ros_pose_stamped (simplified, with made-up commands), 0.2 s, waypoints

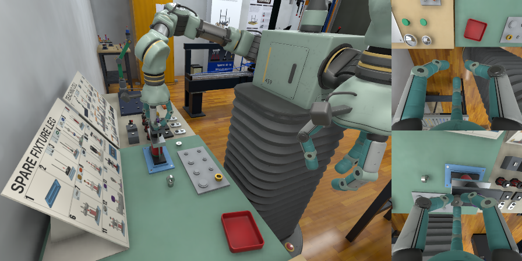R 524 -79 188, 0 -8 -100, -41 -91 7, 18, tips 0 -16 145, 14 9 146, -16 10 146. L 328 367 302, -1 -1 -100, 49 -87 0, 36, tips 0 26 146, 22 -13 147, -22 -13 147. Base. Camera 630 490 505, -35 -79 -51, -92 38 4
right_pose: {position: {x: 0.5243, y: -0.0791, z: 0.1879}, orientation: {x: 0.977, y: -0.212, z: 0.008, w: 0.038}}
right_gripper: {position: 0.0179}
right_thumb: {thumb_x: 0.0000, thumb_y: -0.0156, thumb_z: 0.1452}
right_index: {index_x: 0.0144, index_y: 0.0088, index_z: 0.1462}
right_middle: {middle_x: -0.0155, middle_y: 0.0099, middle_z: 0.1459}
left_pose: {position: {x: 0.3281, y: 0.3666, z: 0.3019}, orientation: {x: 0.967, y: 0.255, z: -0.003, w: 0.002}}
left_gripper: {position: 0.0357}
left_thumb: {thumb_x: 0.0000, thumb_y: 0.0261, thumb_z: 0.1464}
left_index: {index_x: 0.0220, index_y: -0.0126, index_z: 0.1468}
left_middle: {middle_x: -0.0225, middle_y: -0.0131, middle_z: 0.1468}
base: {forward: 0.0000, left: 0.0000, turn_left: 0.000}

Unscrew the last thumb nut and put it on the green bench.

right_pose: {position: {x: 0.5229, y: -0.0791, z: 0.1887}, orientation: {x: 0.997, y: 0.071, z: -0.002, w: 0.038}}
right_gripper: {position: 0.0031}
right_thumb: {thumb_x: 0.0000, thumb_y: -0.0046, thumb_z: 0.1402}
right_index: {index_x: -0.0016, index_y: -0.0002, index_z: 0.1362}
right_middle: {middle_x: 0.0005, middle_y: -0.0011, middle_z: 0.1359}
left_pose: {position: {x: 0.3280, y: 0.3668, z: 0.3019}, orientation: {x: 0.967, y: 0.255, z: -0.003, w: 0.002}}
left_gripper: {position: 0.0360}
left_index: {index_x: 0.0224, index_y: -0.0127, index_z: 0.1469}
left_middle: {middle_x: -0.0227, middle_y: -0.0134, middle_z: 0.1469}
base: {forward: -0.0001, left: -0.0001, turn_left: 0.000}
